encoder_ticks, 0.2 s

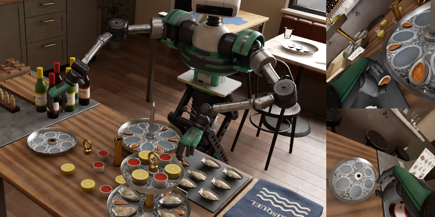R joints 91 44 -107 63 -117 52 -116, 659 -370 137, -1 0 -100, 87 -50 -1, 16, tips 15 31 124, 24 62 125, 7 62 125, -10 40 66, -21 39 60. L joints 68 61 -99 120 24 -58 81, 434 184 49, 0 0 -100, -100 2 0, 34, tips 15 -23 124, 24 -71 125, 6 -71 125, -9 -40 66, -21 -39 59. Torso joints 322. Base. Camera 1738 945 1061, -73 -50 -46, -60 79 9
3082,2547,832,2766,716,2642,733,16,15,31,124,24,62,125,7,62,125,-10,40,66,-21,39,60,2819,2746,924,3409,2316,1388,2966,34,15,-23,124,24,-71,125,6,-71,125,-9,-40,66,-21,-39,59,322,0,0,2048

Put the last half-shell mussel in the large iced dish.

3081,2547,832,2766,716,2642,733,16,15,31,124,24,62,125,7,62,125,-10,40,66,-21,39,59,2811,2741,922,3399,2307,1397,2968,34,15,-23,124,24,-71,125,6,-72,125,-9,-40,66,-21,-39,59,322,0,0,2048
